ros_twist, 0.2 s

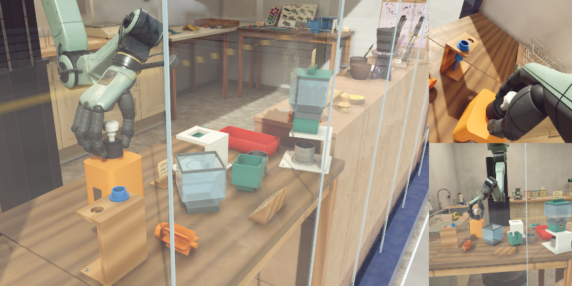R 486 -299 153, 0 0 -100, -29 -96 0, 44, tips 20 24 149, 27 87 150, 5 88 150, -16 89 146. Camera 1003 -984 490, -35 86 -37, 92 38 1

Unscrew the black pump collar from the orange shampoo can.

twist: {linear: {x: -0.002, y: 0.002, z: -0.001}, angular: {x: 0.00, y: 0.00, z: 0.02}}
gripper: {position: 0.036}
thumb: {thumb_x: 0.000, thumb_y: 0.006, thumb_z: 0.000}
index: {index_x: 0.000, index_y: -0.021, index_z: 0.000}
middle: {middle_x: -0.001, middle_y: -0.019, middle_z: 0.000}
ring: {ring_x: 0.000, ring_y: -0.014, ring_z: 0.000}
